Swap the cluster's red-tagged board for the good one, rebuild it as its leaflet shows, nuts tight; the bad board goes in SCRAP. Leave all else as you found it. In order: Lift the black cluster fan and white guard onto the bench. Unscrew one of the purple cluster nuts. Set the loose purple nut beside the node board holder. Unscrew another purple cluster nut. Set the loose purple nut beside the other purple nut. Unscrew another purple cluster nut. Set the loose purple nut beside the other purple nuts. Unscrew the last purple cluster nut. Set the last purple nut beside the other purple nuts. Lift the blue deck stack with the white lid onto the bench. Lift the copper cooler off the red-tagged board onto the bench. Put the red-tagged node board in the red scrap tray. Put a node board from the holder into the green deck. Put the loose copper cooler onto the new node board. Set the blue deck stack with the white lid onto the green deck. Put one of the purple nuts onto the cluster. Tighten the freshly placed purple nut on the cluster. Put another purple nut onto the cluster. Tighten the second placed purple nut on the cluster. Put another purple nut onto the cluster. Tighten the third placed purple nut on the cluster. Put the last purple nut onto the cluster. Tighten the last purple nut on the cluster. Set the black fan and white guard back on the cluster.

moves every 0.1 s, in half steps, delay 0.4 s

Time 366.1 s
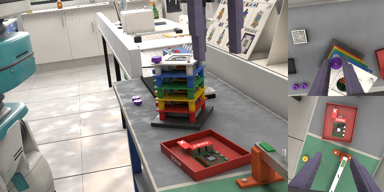C518 R531534408500600500593500538064e460474384 L534548492500600500511500401025e476488539

hold
hold
hold
hold
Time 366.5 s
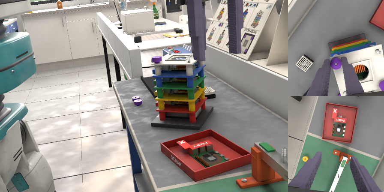C518 R531534408500600500593500538064e460474384 L534548492500600500446500416025e476487540

L500500500500500500514
L500500500500500500511
hold
hold
L500492500
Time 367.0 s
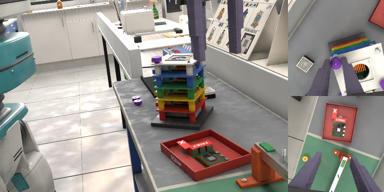C518 R531534408500600500593500538064e460474384 L534548492500600500445500416025e476487539

L500470500
L487456510500486500500
L458464534500456500500
L435478556500432500500e490496607
